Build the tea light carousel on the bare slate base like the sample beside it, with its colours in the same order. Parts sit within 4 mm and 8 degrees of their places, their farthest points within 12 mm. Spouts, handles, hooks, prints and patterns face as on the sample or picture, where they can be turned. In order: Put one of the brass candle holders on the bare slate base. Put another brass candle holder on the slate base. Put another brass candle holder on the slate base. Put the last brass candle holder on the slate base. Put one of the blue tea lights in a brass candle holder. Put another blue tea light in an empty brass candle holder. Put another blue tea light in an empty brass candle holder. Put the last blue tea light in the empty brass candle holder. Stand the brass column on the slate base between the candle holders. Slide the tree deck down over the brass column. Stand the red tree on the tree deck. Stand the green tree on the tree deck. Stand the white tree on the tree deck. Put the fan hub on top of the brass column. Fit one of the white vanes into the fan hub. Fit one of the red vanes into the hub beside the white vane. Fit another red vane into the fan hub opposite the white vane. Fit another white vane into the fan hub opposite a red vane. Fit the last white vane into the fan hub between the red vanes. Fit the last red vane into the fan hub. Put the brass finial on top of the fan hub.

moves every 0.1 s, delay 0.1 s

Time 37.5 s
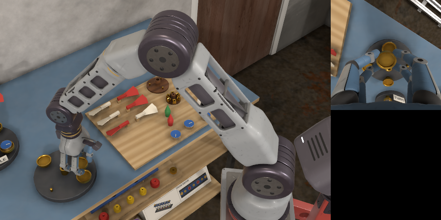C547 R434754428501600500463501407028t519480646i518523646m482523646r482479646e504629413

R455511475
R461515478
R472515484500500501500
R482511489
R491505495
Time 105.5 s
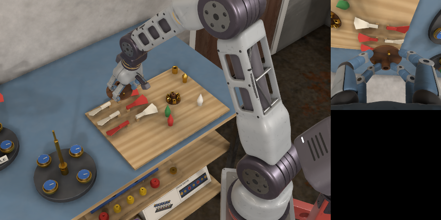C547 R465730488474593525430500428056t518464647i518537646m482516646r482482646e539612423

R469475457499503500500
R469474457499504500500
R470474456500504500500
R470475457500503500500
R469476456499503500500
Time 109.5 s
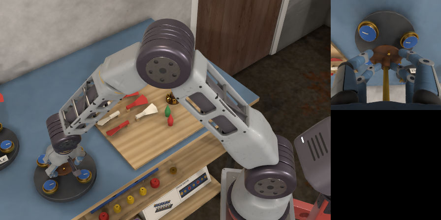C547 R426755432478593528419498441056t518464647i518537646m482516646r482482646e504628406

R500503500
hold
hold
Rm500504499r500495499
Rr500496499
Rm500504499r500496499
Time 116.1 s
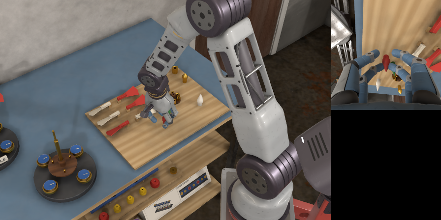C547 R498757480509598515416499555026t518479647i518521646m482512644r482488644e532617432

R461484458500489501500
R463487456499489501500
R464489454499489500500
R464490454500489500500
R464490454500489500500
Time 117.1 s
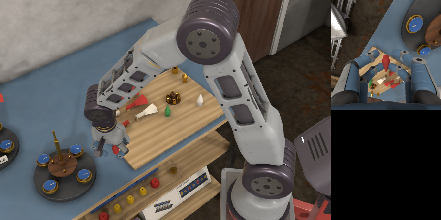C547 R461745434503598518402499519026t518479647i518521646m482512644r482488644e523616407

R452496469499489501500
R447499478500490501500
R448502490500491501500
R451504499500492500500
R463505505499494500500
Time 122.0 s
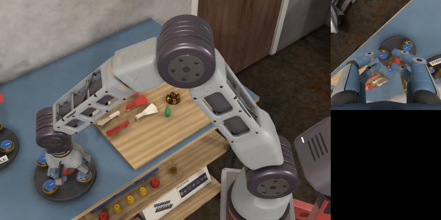C547 R442738414498598519400499498026t518479647i518521646m482522647r482479646e518618400

R539504542
R536507545500502499500
R534509547500502500500
R533510547500502500500
R533510548500502500500
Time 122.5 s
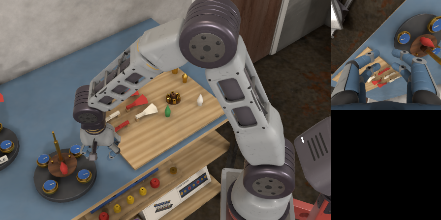C547 R461741437499598518400499502026t518479647i518521646m482522647r482479646e527614409

R533510548500502500500
R533509548500502500500
R533509547500502499500
R533510547501502499500
R532510547501502500500
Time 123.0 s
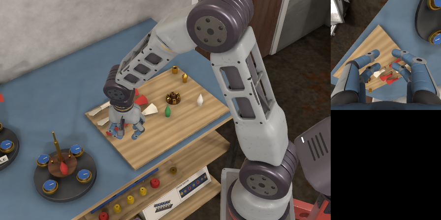C547 R477746461500598517400499505026t518479647i518521646m482522647r482479646e532614420

R533510546500502500500
R533510546500503500500
R534511546
R535511545501502499500
R534511541500502499500
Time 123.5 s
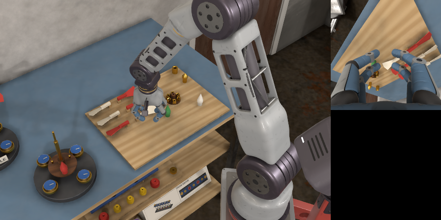C547 R495752485501598517400499509026t518479647i518521646m482522647r482479646e536616433

R531510535500502500500
R524508526500502500500
R517505517
R508502508
R503501502
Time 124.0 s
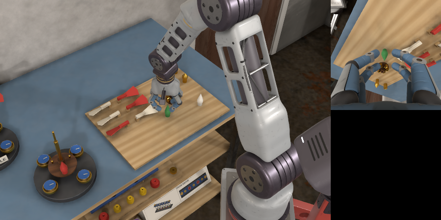C547 R506755497501599517401499512026t518479647i518521646m482522647r482479646e539618440

hold
hold
R500500500
R500503500
R500509499
R500515498
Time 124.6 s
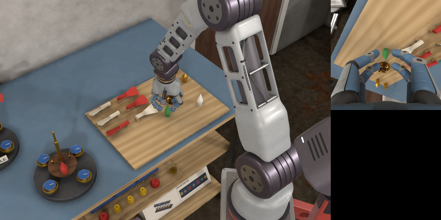C547 R506756497502599517401500512026t518479647i518521646m482522647r482479646e538619441

R501519499501501500500
R501520500
R500517500
R500511500
R500505500
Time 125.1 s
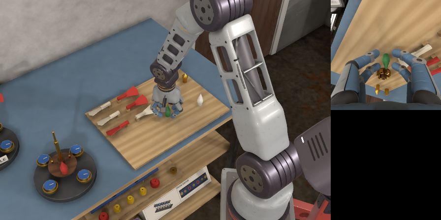C547 R506765497502598518401500513026t518479647i518521646m482522647r482479646e535623446

hold
hold
Rm500491500r500508500
Rm500484494r500516494
Rm500484494r500516494
Rm500484493r500516493
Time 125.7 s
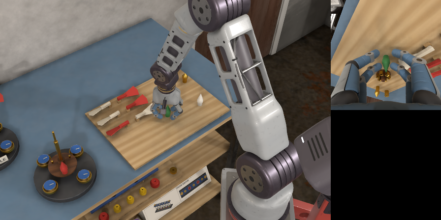C547 R506766497502598518401500513026t518479647i518521646m482513645r482487644e534623446

Rm500484493r500515493
hold
Rm500485493r500515493
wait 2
R499493499500499500500
R496486497500496500500
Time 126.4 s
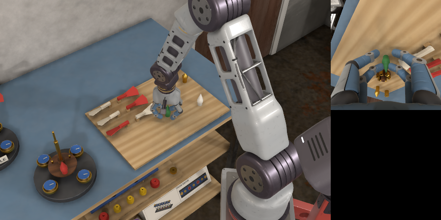C547 R506765497502598518401500512026t518479647i518521646m482512644r482488644e535623446

R486480490500487500500
R475479482500478499500
R466478476500470499500
R462480473500466499500
R460483472500464500500
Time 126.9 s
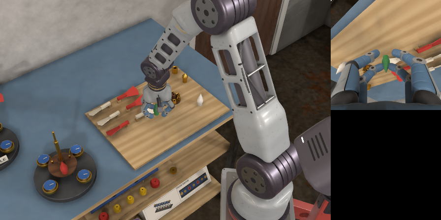C547 R493754488496598518404501473026t518479647i518521646m482512644r482488644e535617435

R460486472500464500500
R460488472500464500500
R459489472500464499500
R459490472500464499500
R459490472500464500500
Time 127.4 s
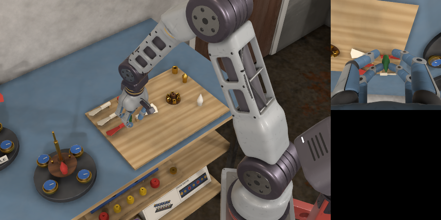C547 R472748473487598513439502421026t518479647i518521646m482512644r482488644e531616427

R460491472500463500500
R460491472500463500500
R459493472500464500500
R459494472500464500500
R459496472500464500500
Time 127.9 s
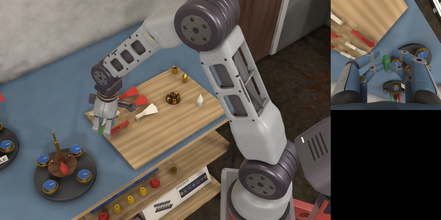C547 R451744458483598504498503400026t518479647i518521646m482512644r482488644e524618423

R460498473500464500500
R463501475500467501500
R467504478500471501500
R476504484500478500500
R483504489500485500500
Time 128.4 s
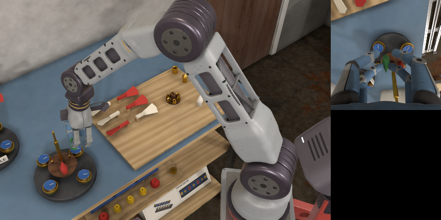C547 R434745446483598495549504413026t518479647i518521646m482512644r482488644e513624421

R492502495
R497500498499498501500
hold
hold
hold
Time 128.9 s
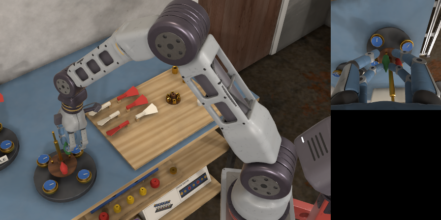C547 R432745444483598493555503416026t518479647i518521646m482512644r482488644e512625421

R501506500
R502511500499500500500
R501513500
R501510501
R501509501
R501509502
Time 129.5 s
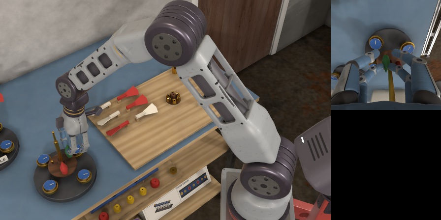C547 R432750444483598492555503416026t518479647i518521646m482512644r482488644e510627423

R501511501
R501511501
R500508500
hold
hold
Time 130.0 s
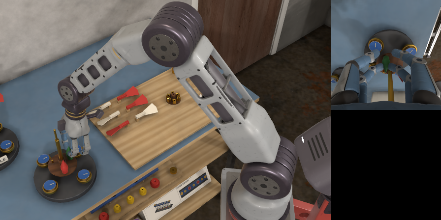C547 R432753445482598492555503416026t518479647i518521646m482512644r482487644e509628423

hold
R501502499
R501501499
R500501500
R500501500
hold
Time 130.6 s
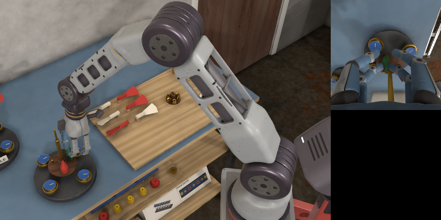C547 R432752445483598492555503416026t518479647i518521646m482512644r482488644e509628423

hold
hold
Rm500507498r500492499
Rr500493498
Rm500507498r500493498
Rm500511501r500491500
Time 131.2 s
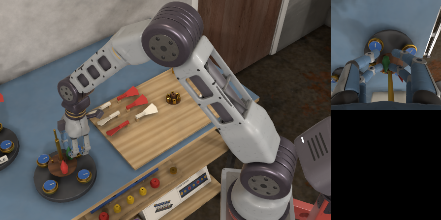C547 R432753445483598492555503416026t518479647i518521646m482516642r482483642e509628423

Rm500506503r500495503
Rm500501503r500500503
Rm500498503r500503503
Rm500498502r500502502
hold
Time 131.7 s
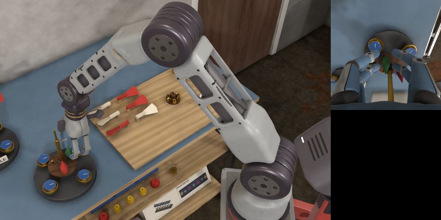C547 R432753445483598492555503416026t518479647i518521646m482522645r482479645e509628423

Rr500500501
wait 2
R504494503
R510488506500501500500
R521481513500508500500
R529480518500516500500
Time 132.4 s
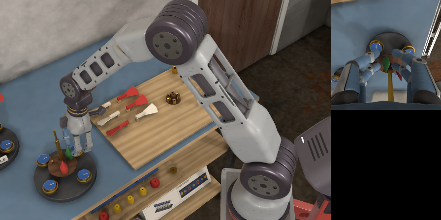C547 R436749447483598493551503414026t518479647i518521646m482521646r482479647e513625423

R538481524500526500500
R542487527500533500500
R545492529500537500500
R545498529500537499500
R545501529500537499500
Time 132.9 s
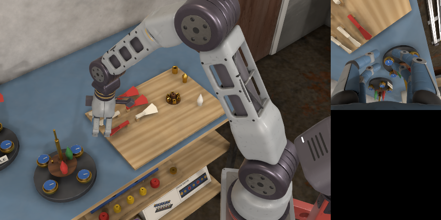C547 R457743461481598502498502400026t518479647i518521646m482521646r482479647e528616424

R545504529500537499500
R545505529500537500500
R545506529500537500500
R545506529500538500500
R545506529500538500500
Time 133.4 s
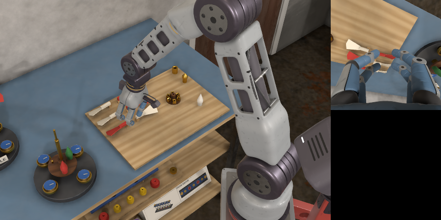C547 R481745477486598513438501422026t518479647i518521646m482521646r482479647e538614427

R544507529500537500500
R544506530500537500500
R544507530500537499500
R545506530500537500500
R545507529500537500500
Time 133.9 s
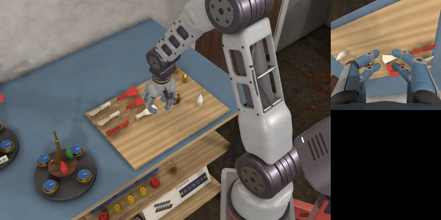C547 R503749492496598518403500475026t518479647i518521646m482521646r482479647e543614433

R545507530500538500500
R544508530500538500500
R544508530500537500500
R541509527500534500500
R536509525500530500500
